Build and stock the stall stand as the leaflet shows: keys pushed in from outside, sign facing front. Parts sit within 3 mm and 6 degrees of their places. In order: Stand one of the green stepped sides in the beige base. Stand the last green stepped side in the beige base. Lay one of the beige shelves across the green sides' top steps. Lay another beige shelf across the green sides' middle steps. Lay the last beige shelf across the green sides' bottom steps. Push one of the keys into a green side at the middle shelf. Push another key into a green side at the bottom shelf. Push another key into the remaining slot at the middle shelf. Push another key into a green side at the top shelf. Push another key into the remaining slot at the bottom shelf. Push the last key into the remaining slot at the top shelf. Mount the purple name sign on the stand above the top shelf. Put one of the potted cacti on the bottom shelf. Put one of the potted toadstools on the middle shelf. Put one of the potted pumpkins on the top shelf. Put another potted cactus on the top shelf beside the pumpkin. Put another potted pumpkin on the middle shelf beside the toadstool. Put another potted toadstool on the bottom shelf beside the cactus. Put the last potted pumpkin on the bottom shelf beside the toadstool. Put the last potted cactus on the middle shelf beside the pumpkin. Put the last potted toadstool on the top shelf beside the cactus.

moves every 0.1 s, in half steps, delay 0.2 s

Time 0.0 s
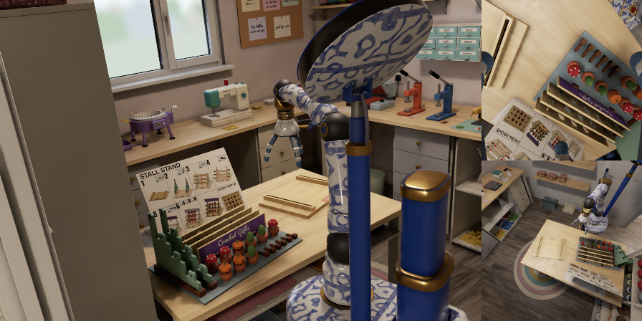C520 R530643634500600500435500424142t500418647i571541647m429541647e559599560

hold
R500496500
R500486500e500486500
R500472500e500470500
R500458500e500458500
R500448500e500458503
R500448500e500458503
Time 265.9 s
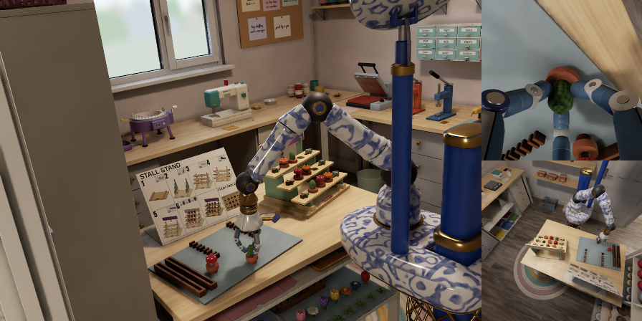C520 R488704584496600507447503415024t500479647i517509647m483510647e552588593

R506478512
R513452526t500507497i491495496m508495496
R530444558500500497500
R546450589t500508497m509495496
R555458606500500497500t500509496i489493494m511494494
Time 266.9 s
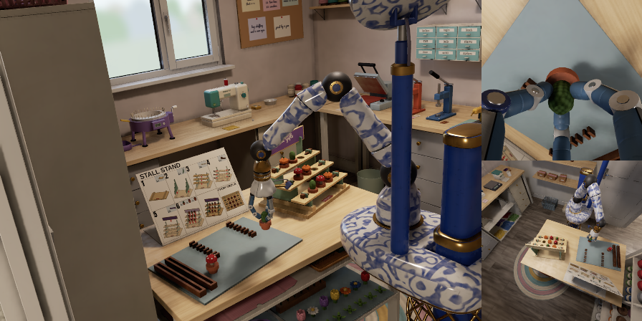C520 R504687614497600507447504415022t500481646i516509646m483509646e570576604

R563470607500500497500
R563472607
R563472607
R564474606t500508497i490494495m510494496
R565474607498498499500t500507497i491494495m509495496
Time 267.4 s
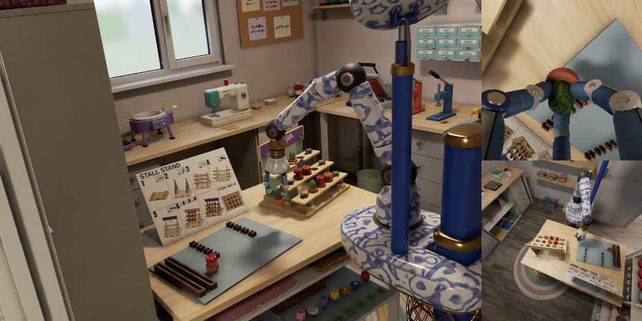C520 R520678642498600506447504415022t500481646i516509646m483510646e583571610

R567474605
R569476605t500508497i490494495m510494495
R569476605500498500500t500509496i489493494m511493494e517500511
R571478603t500507497i491494496m509494496
R569478602500498500500t500508497
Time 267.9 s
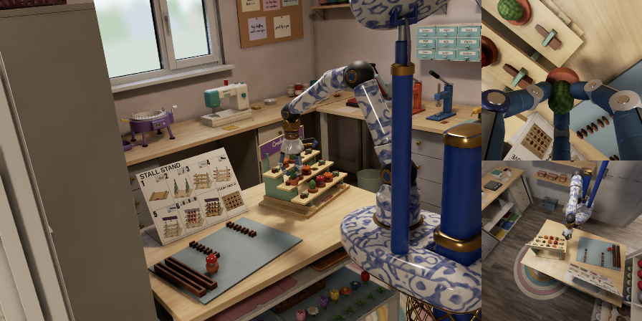C520 R536671666498600505448504415022t500481646i516509646m483510646e592571617

R571480603500496500500t500509496i489493495m511494495
R571484606502496501500t500508496i490494495m510494495
R566492610502496501500t500509496i489493494m511494494
R562502612502496501500t500510496i488492494m512493494
R552522611503496503500i487492493
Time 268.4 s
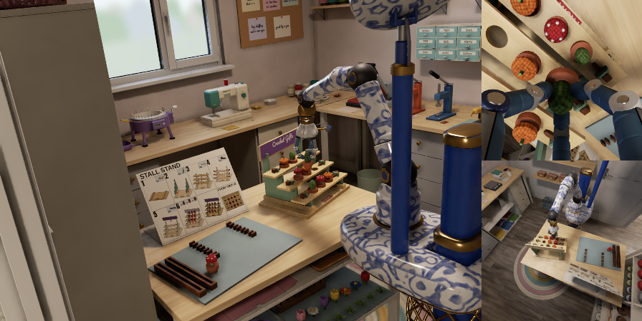C520 R557664696497600505451503413022t500481646i516509646m483509646e597575628

R539538604503494503500m512492494
R521552576t500511495
R503556544
R495536519
R495514509
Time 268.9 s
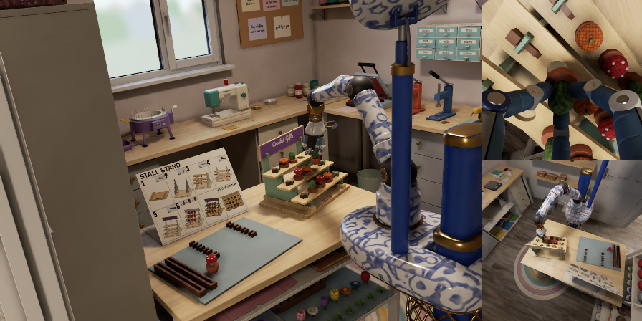C520 R567672719496600505455503411022t500481646i516509646m483509646e600589645

Rt500509496i489493494m510494495
Rt500507497i491495496m508495496
hold
hold
hold
R501504506
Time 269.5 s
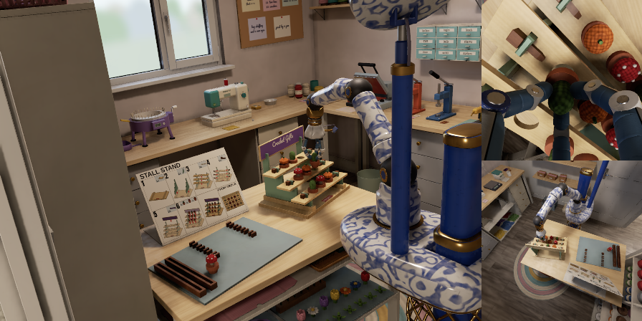C520 R567675720496600506455504411022t500481646i516509646m483509646e599592647

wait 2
R499504504
hold
R498506506500498503500
R498508506498498506500
R498512506498500506500
R498518506
R498522506
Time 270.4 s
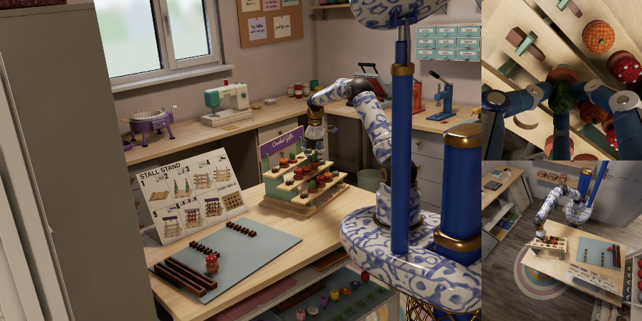C520 R567675720494600506455502411022t500481646i516509646m483509646e600592648

R501524506
R501520506t500504499i496497498m504497498
R501514506t500499500i499500500m501500500
Ri501501500m499500500
Rt500499500i501501500m499501500
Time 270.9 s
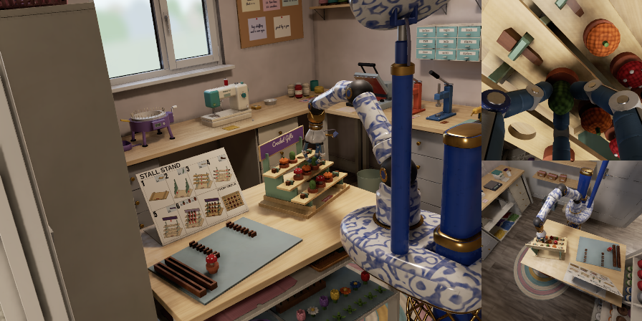C520 R566680721493600505455502411023t500481646i516509646m483509646e600593649

Rt500498500i502501500m498501500
Rt500497500i502501500m498501500
Ri503501500m497502500
Ri503502500m498501500
Rt500499500m499501500
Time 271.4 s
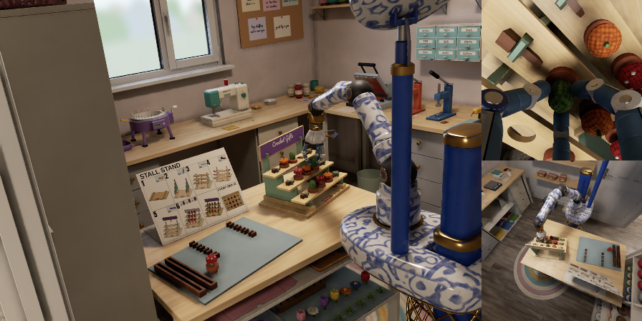C520 R566681721493600506455502411027t500478647i518510647m481511647e600594649

R497490503t500499500
R493464499499498502500
R475446483500494503500
R447448457500486503500
R423462433499482504500t500495500i505503500m495503500
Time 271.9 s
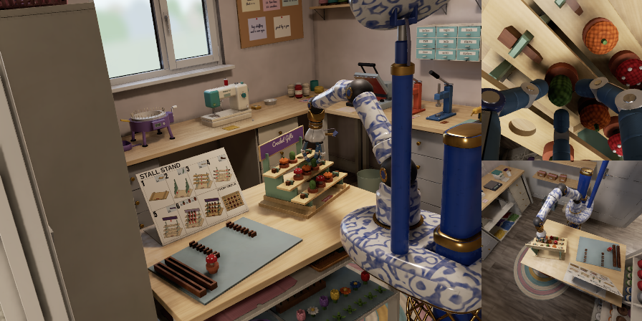C520 R566677720492600505456501410033t500475647i521512647m479512647e600592648

R412480421498480506500t500494500i506503500m494504500
R413492417497478507500
R413498414495476509500t500497500
R414502412494476511500
R414506412493476512500
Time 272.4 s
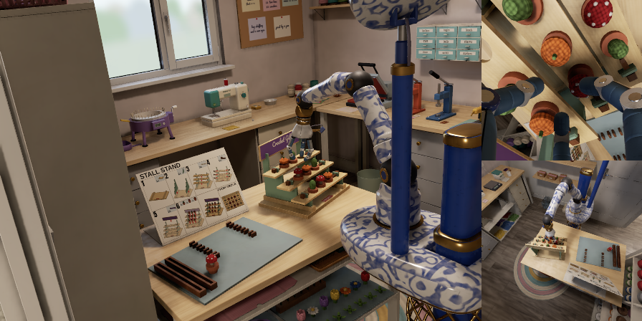C520 R547668702487599504470500405044t500470647i526515647m474515647e597583637

R413512414496476512500
R411520416498478512500
R413526417500478513500e468488466
R415534418500480513500
R417540418503482513500
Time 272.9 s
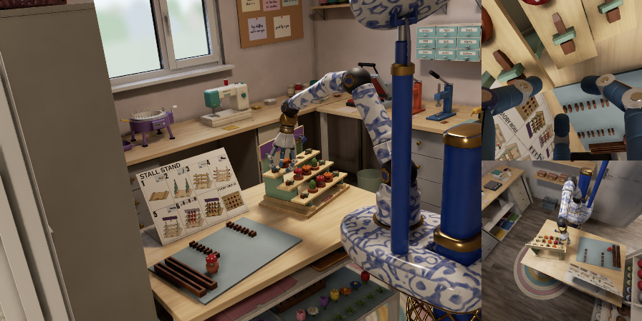C520 R523670678477597497492495400047t500469647i527515647m473516647e593579631

R419544416505484509500
R423546414505484509500
R424548413505486509500
R427548412507486508500
R428546408506486505500
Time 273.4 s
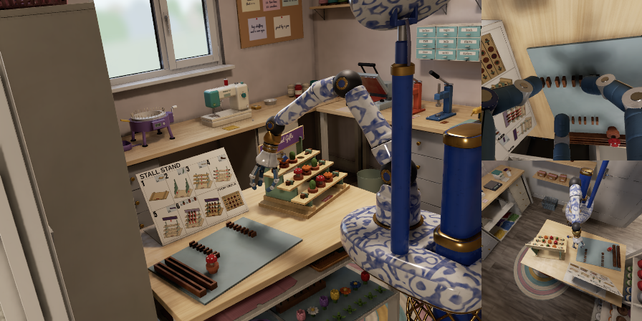C520 R503678657470595496508498400047t500469647i527515647m473516647e583580627

R431544403507484503500
R436538402507484503500
R435530399509484502500
R436522397510484500500
R436510394510484498500e431518413
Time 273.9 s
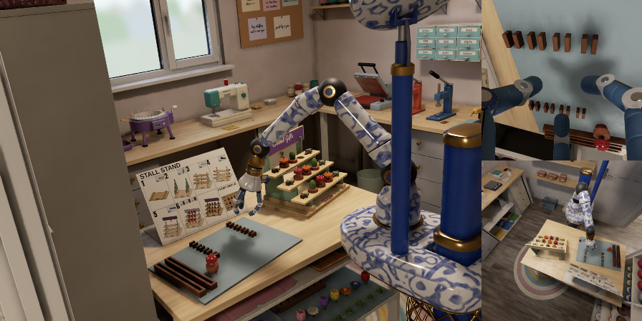C520 R482691629466594497523505403047t500469647i527515647m473516647e569584621

R440502393507484495500e435522412
R442494391506484492500e440528415
R444490391505486491500
R447488390506488489500
R450490390504490488500
